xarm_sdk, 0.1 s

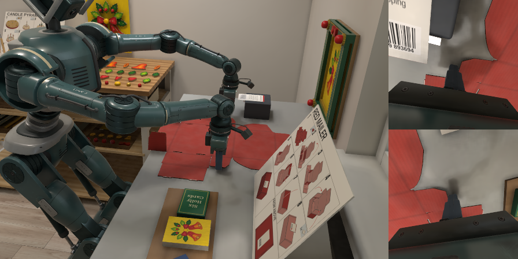R 595 -104 802, 1 -1 -100, 0 -100 1, 0. L 592 313 803, 0 0 -100, 1 -100 0, 0. Base. Camera 667 -1046 1408, -14 88 -45, 99 17 2
right.set_servo_cartesian([594.7, -103.7, 802.2, 179.6, -0.6, 0.1])
right.set_gripper_position(0)
left.set_servo_cartesian([591.8, 313.1, 802.7, 179.9, 0.2, 0.7])
left.set_gripper_position(0)
base.move(0.0, 0.0, 0.0)

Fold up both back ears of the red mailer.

right.set_servo_cartesian([594.7, -96.6, 794.2, 179.6, -0.6, 0.1])
left.set_servo_cartesian([592.8, 305.9, 794.7, 179.9, 0.2, 0.7])
base.move(0.2, 0.2, 0.0)
